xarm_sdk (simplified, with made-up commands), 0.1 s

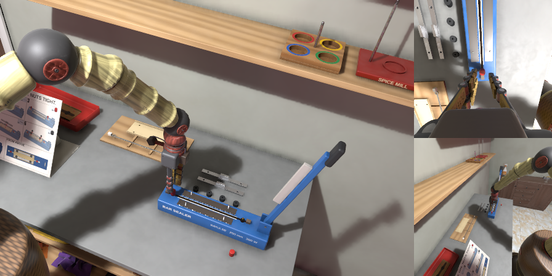R 560 -321 125, 0 0 -100, -100 -7 0, 30. Base. Camera -146 -684 1081, 69 25 -68, 42 -90 9
arm.set_servo_cartesian([559.9, -321.0, 124.7, 180.0, 0.3, -85.9])
arm.set_gripper_position(193)
base.move(0.0, 0.0, 0.0)

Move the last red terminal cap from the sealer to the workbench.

arm.set_servo_cartesian([560.9, -322.2, 111.2, 180.0, 0.2, -85.9])
base.move(0.0, 0.1, 0.0)
